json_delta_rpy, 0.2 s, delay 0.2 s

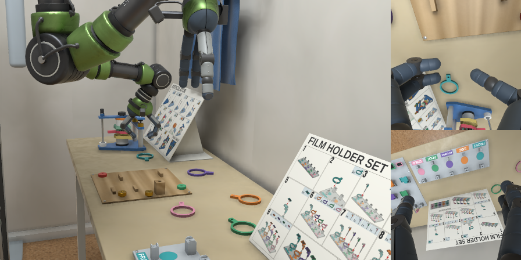R 301 -470 401, 0 1 -100, 14 99 1, 126, tips 0 -75 146, 12 74 147, -12 74 147. L 387 321 114, 7 4 -100, -98 20 -6, 40, tips 0 29 129, 12 -28 131, -12 -28 131. Base. Camera 48 -1145 481, 34 91 -22, 94 -34 3

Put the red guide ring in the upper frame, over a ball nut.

{"left": {"position": {"x": -6.2, "y": -14.4, "z": -16.0}, "rotation": {"roll": -0.3, "pitch": 1.0, "yaw": 6.2}, "grip": 0.33}}
